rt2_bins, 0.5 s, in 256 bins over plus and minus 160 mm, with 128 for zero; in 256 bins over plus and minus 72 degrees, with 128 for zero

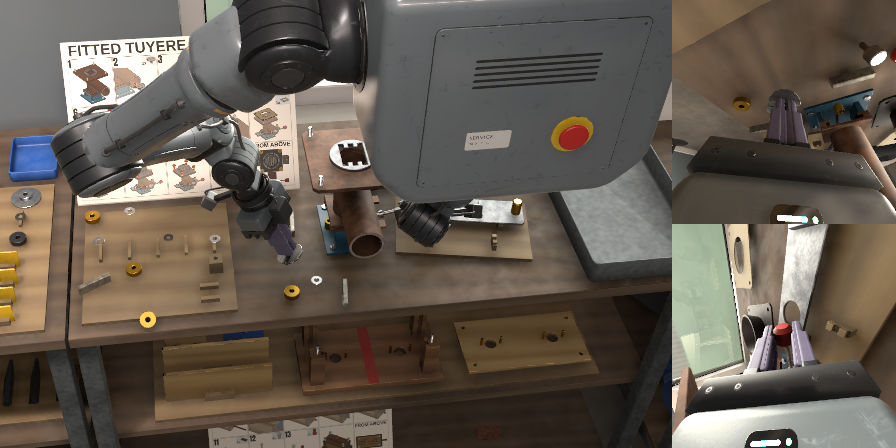R 400 -54 858, 79 -20 -58, -62 -18 -77, 24. L 330 203 854, -4 -38 -92, 85 -50 17, 3. Base. Camera -872 362 2075, 71 -15 -69, -17 -99 4

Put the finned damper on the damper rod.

0 127 136 128 128 126 127 252 128 128 128 128 128 128 255 128 128 128
